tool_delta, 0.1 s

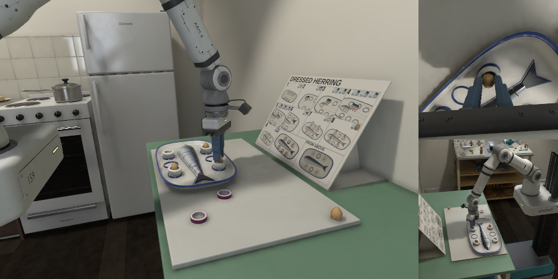R 16 267 716, 0 100 1, -39 1 -92, 21. Camera 327, -1 29 96, 100 4 0

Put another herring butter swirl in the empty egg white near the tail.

R500500507500500500499
